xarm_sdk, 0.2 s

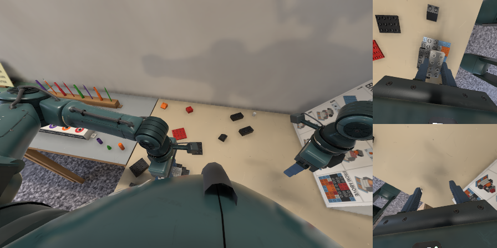R 342 -290 151, 1 0 -100, 76 -65 1, 70. L 277 94 98, -1 -13 -99, -100 5 0, 31. Base. Head 10 50. Camera 105 14 562, 63 11 -76, 17 -99 0
right.set_servo_cartesian([341.7, -289.6, 150.8, 179.6, -0.2, 49.3])
right.set_gripper_position(540)
left.set_servo_cartesian([277.1, 94.3, 98.4, -179.9, -7.7, -92.7])
left.set_gripper_position(237)
base.move(0.0, 0.0, 0.0)
head.move(9.9, 49.9)

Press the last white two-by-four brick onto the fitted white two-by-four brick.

right.set_servo_cartesian([342.0, -289.8, 150.9, 179.6, -0.2, 49.3])
left.set_servo_cartesian([279.1, 102.9, 86.4, -179.9, -7.4, -92.6])
left.set_gripper_position(0)
base.move(-0.1, 0.0, 0.0)
